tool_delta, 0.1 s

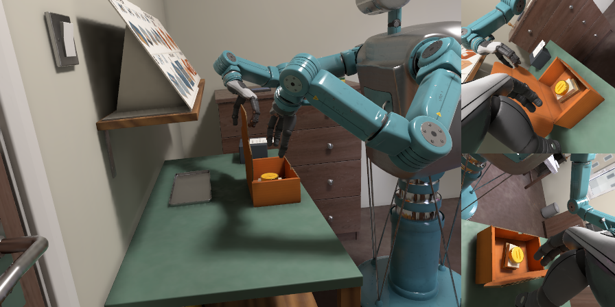R 21 243 1165, -21 95 -22, 71 -1 -70, 59, tips 15 10 124, 21 84 125, 4 84 125. L 96 250 867, -22 97 7, 12 10 -99, 60, tips 15 -9 125, 21 -84 126, 4 -85 125. Base. Camera 1205, -3 28 96, 100 9 0

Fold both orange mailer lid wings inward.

R500500500500500500501t500500500i500500500m500500500 L490489502502498517501t500500500i500500500m500501500 B500500500
